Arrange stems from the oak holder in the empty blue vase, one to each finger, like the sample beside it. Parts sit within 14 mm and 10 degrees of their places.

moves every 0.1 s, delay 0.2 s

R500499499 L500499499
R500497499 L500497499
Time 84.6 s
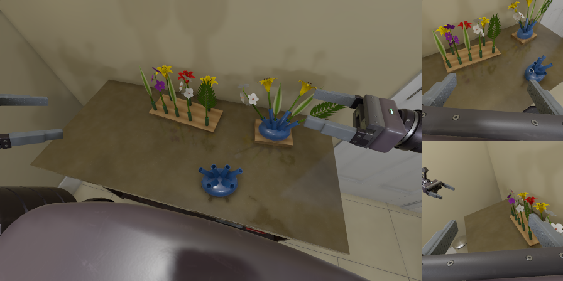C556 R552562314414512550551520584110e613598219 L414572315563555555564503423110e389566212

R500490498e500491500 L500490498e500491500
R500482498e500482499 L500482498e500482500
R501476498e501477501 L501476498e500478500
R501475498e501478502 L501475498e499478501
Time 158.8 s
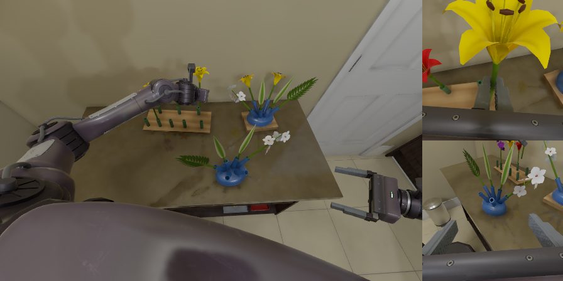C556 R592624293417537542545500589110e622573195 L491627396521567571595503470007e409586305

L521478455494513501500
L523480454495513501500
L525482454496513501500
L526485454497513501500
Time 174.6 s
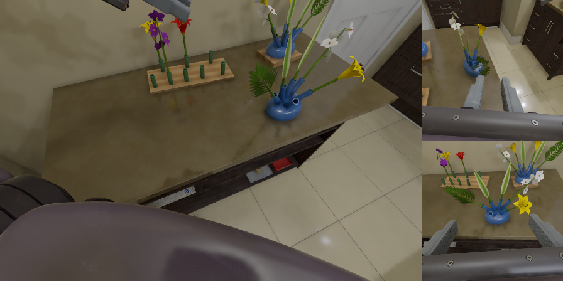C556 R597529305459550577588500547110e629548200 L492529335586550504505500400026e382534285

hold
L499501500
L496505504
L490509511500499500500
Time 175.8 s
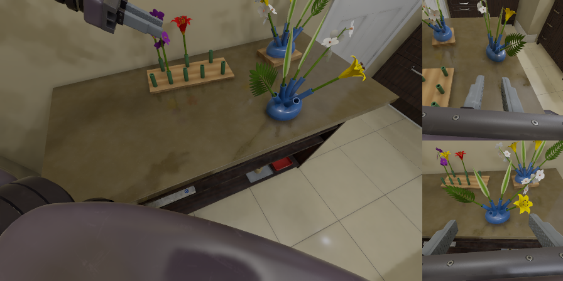C556 R597529305459550577588500547110e629548200 L472546357585550515517501401026e380542283

L468528534501492501500
L470528535500492501500
L472529537500492501500
L474529538500493501500e506491511
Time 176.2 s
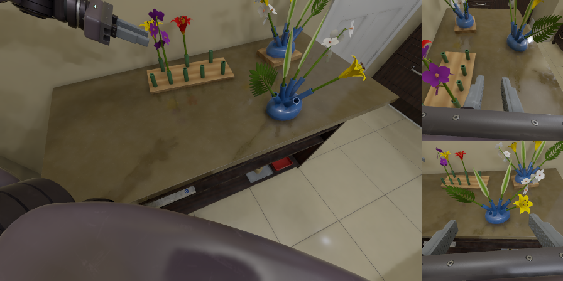C556 R597529305459550577588500547110e629548200 L456561374582551526529501404026e380543283

L476529539499493501500
L479527540499494502500
L482529541499495502500
L485527543499495502500
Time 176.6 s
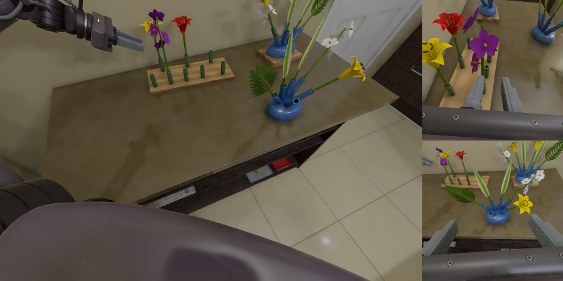C556 R597529305460550577588500547110e629548200 L445574392578553533538501408026e384539290

L489525542499496502500
L494522538499497502500
L499518528499497502500
L503511517
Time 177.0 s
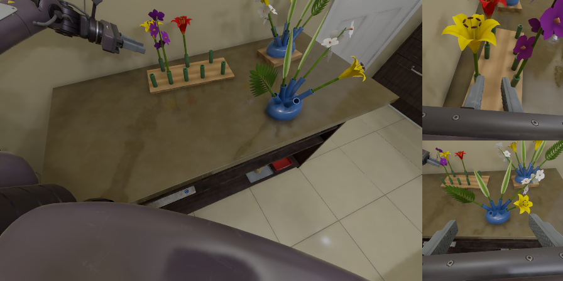C556 R597529305460550577588500547110e629548200 L440586411575556536543500410026e395537304

L503504507
L502500501500499500500
hold
hold
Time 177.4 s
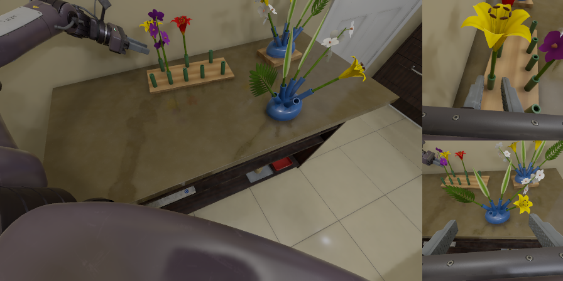C556 R597529305459550577588500547110e629548200 L440589416573557537545500411026e399539308

hold
hold
L501498499
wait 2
L500499499
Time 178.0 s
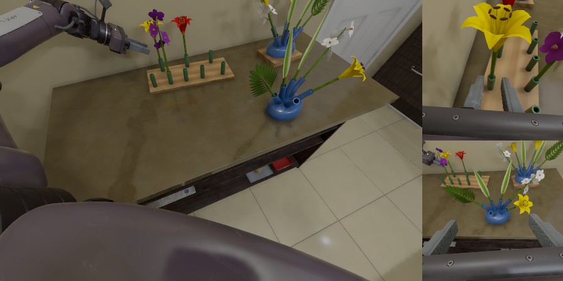C556 R597529305459550577588500547110e629548200 L441589416573557537545500411026e399538308

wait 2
L504502501
L509506503
L514509505
L515511507
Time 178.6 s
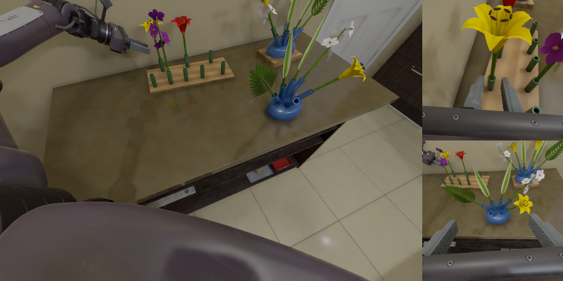C556 R597529305459550577588500547110e629548200 L442590416573557537545500411026e400539310

L515511507
L513510505
L510506503
L506503502
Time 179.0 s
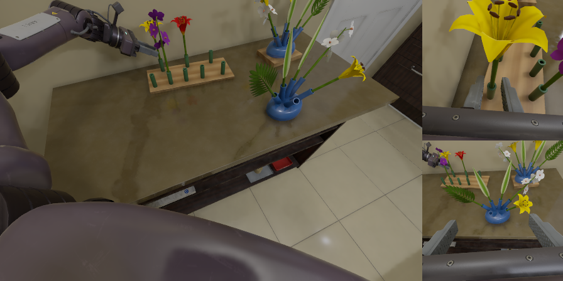C556 R597529305459550577588500547110e629548200 L448595420573558537545500411026e404542313

hold
hold
L500499499500500500482
hold
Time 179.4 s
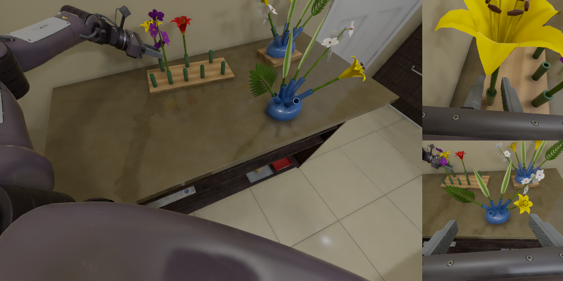C556 R597529305459550577588500547110e629548200 L450597421573557537545500411026e405543314

hold
hold
hold
hold
hold
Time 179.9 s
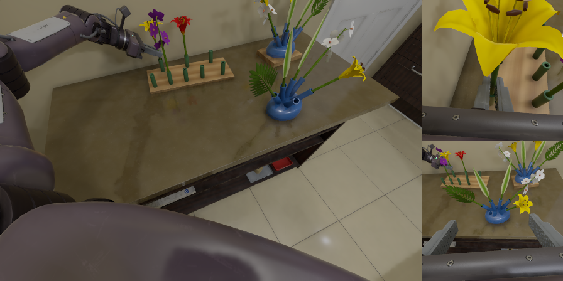C556 R597529305459550577588500547110e629548200 L451597421573557537545500411007e405543314

hold
L500492498
L500484498
L500476499
L500471499
L500468498
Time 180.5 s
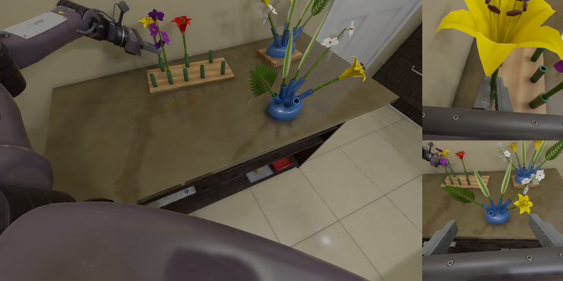C556 R597529305459550577588500547110e629548200 L450592421573557537545500411007e405541314

L500468498
L502465499501500500500
L505460498503499500500
L510455496504498500500
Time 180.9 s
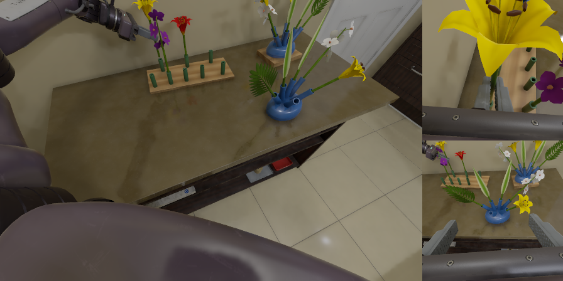C556 R597529305459550577588500547110e629548200 L451577421573557537545500411007e406534313

L514451494505497500500
L519451491506496500500
L523453489507496499500
L526456486508496499500
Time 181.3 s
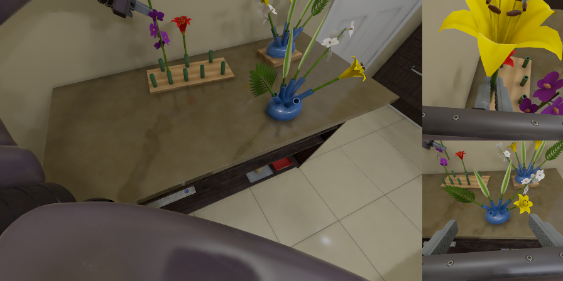C556 R597529305459550577588500547110e629548200 L457556419571554545549507413007e402527308

L529459483508496500500
L531463479508496500500e492493488
L533466477508496499500e493493489
L534470474508496499500
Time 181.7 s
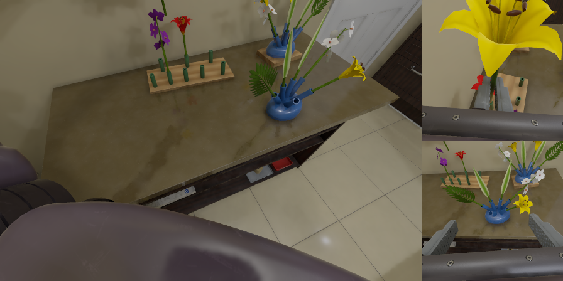C556 R597529305459550577588500547110e629548200 L470538412568548555554517418007e397524302

L536474472508496499500
L536479470507496499500
L537482468507496499500
L538487467507496499500
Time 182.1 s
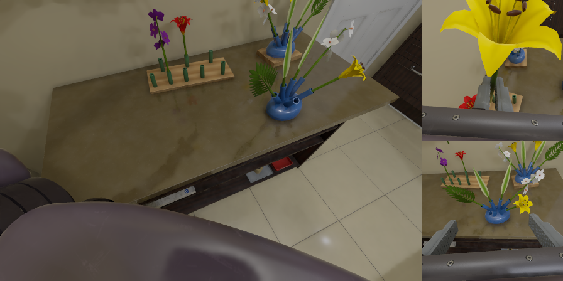C556 R597529305459550577588500547110e629548200 L485527400565540565560525424007e395523299

L538491466507496499500
L538495466506496498500e508489502
L538499465506497498500e511487504
L538504465506497499500e515486507
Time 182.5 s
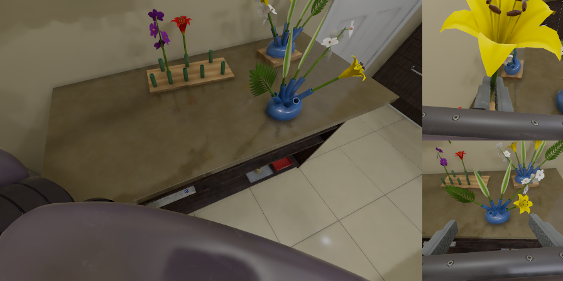C556 R597529305459550577588500547110e629548200 L502523386561531573565532431007e396520299

L537507466505497499500e520483509
L536510467504497498500
L536513467504497498500
L536517468504498499500
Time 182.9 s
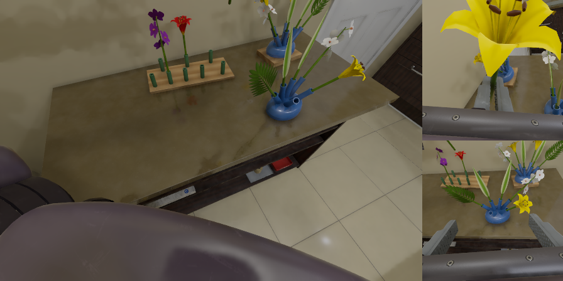C556 R597529305459550577588500547110e629548200 L519526371558524578569535437007e404513302

L536519469503498499500e542479513
L534522470502498498500e549480512
L534524471503498498500e554484512
L533527474502498498500e560489511
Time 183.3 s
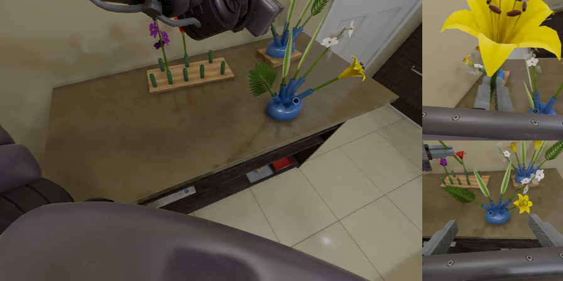C556 R597529305459550577588500547110e628548200 L535535357556519581572537441007e422504308

L533529475502498498500e565495509
L532531476502498498500e568502507
L531533477501498498500e569506502
L531535480500498498500e571502489
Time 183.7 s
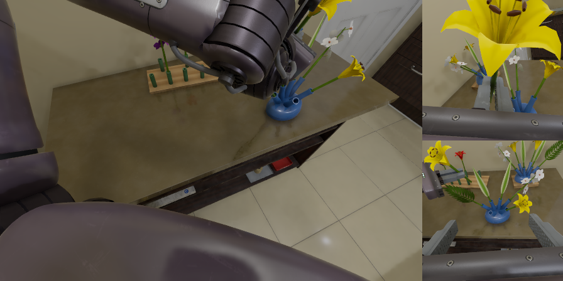C556 R597529305459550577588500547110e628548200 L550548347554515583575537445007e450501312

L530537482501498498500e571498476
L526536486501498498500e563505475
L522534490e550517484
L515527495500499498500
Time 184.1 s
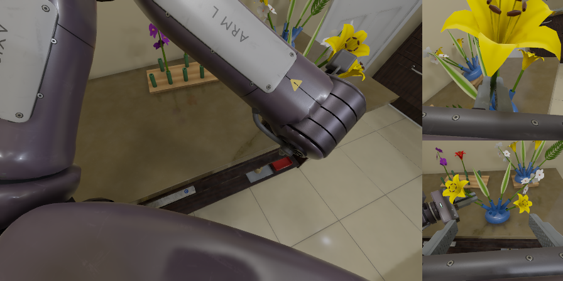C556 R597529305459550577588500547110e628548200 L562562340552513584577536447007e473501307

L508518499
L502509499
L499502499
L499499499501500500500
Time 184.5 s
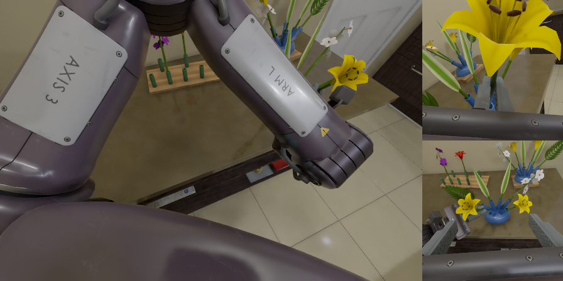C556 R596529305459550577588500547110e628548200 L569572338551511585578534448007e488508302

hold
hold
hold
hold
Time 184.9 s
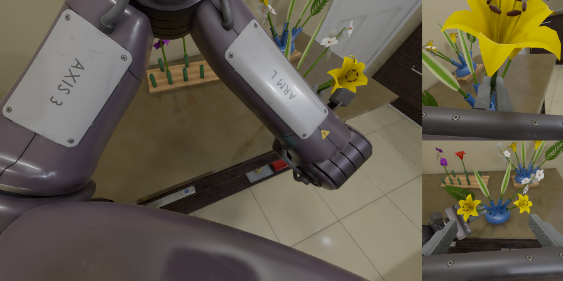C556 R597529305459550577588500547110e628548200 L569573338551511585578535448007e490509302

L497499499
hold
L497499499
hold
hold
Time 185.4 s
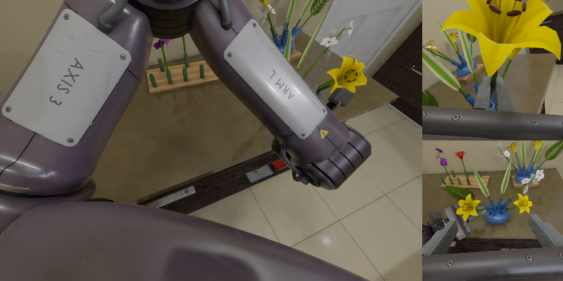C556 R597529305459550577588500547110e628548200 L568573338551511585578535448007e489509303

hold
L499504503
L499510506499499500500
L499512507
L499512508
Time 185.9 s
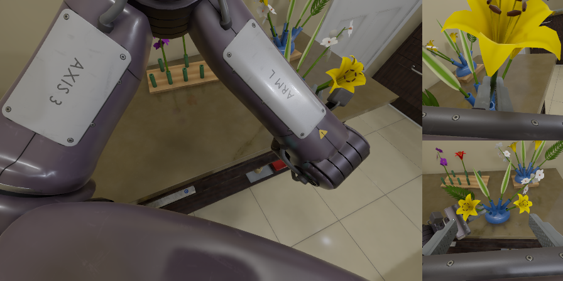C556 R597529305459550577588500547110e628548200 L568574340551511585578535449007e490510303

L499513509e499510508
L498515509e497516513
L498518511501500500500e496519515
L498519512502501500500e496520514
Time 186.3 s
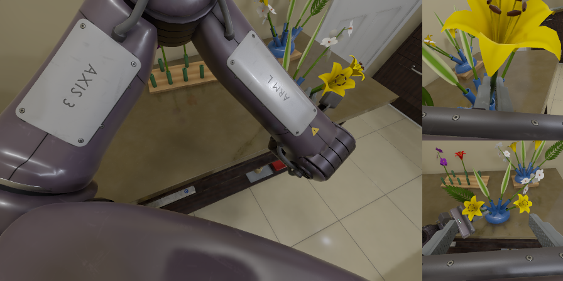C556 R597529305459550577588500547110e628548200 L568580344551512585579535449007e489515307

L498517510502501500500e497518511
L498513508502500500500e498514508
L498507504e500508504
Le501503501
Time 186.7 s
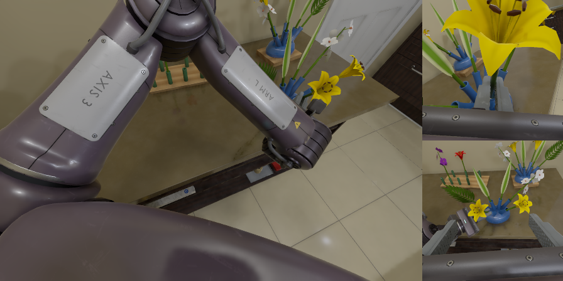C556 R597529305459550577588500547110e628548200 L568588349551509586578536449007e487523312

hold
hold
L499499499500500500519
hold
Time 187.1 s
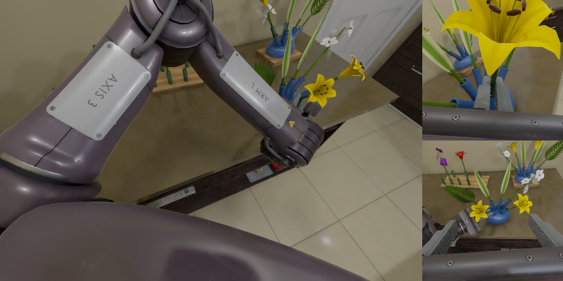C556 R597529305459550577588500547110e628548200 L568589349551509586578536450006e487523312

hold
hold
hold
hold
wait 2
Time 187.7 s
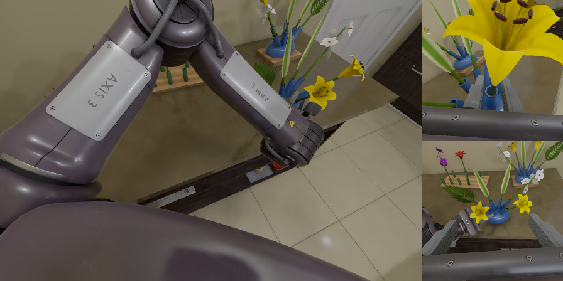C556 R597529305459550577588500547110e628548200 L568589349551509586578536450025e487523312

L495499493e495509507
L490498486e486520516
L482496480e475537524
L476492477499501500500e460558531
L468486479497501500500e443571528
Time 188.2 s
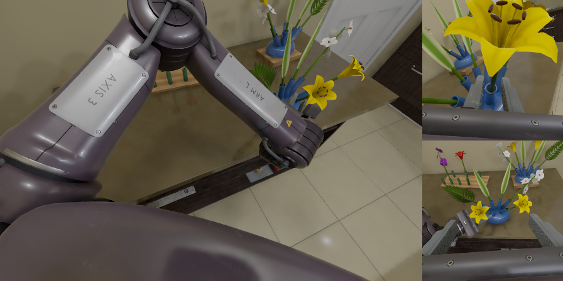C556 R596529305459550577588500547110e628548200 L566589346551509586578536450025e481533319

L461478484497500500500e435569517
L461470487497500500500e439555504
R499500498 L469465488497501500500e450546495
L483458492e470541490
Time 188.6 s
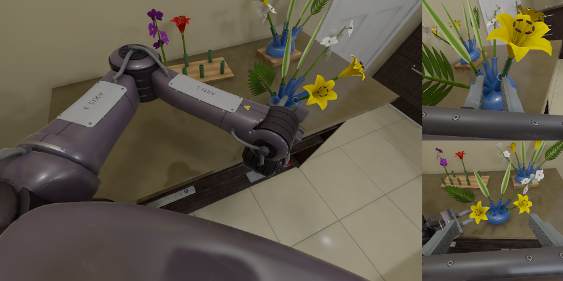C556 R597529305459550577588500547110e628548200 L552582338551514585578534447025e454563327

L494453497e494541486
L502451504502500499500e513530487
L505451508504500499500e523514493
L502452509505499499500e519504497
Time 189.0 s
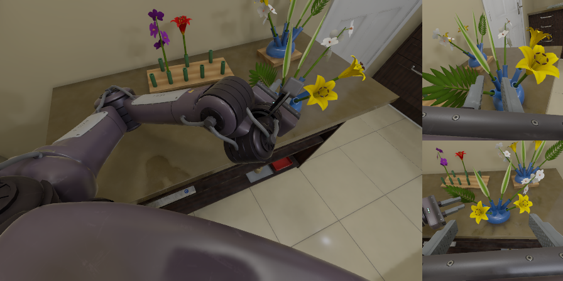C556 R597529305459550577588500547110e629548200 L546566336552516584577534446025e447579322

L496457508505499499500e510498500
L493468505e506499500
L493479501502500499500e505501499
L495489499e502500500
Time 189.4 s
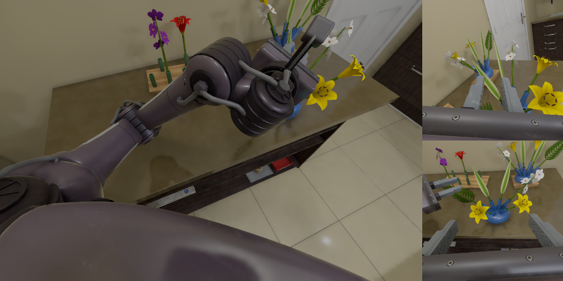C556 R597529305459550577588500547110e628548200 L546545341551510586578536449025e456585319

Le500498502
hold
hold
hold
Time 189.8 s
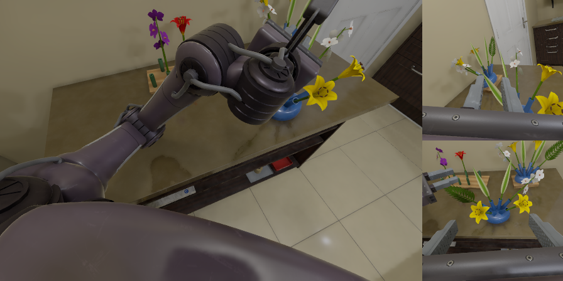C556 R597529305459550577588500547110e628548200 L545541341551509586578536450025e457586318

hold
hold
hold
hold
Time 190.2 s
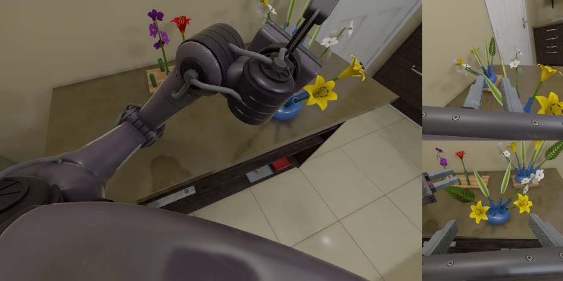C556 R597529305459550577588500547110e628548200 L545541341551509586578536450025e457585318

hold
hold
hold
hold
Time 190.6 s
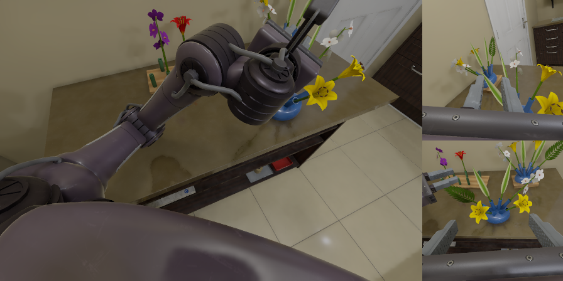C556 R597529305459550577588500547110e628548200 L545541341551509586578536450025e457585318

done
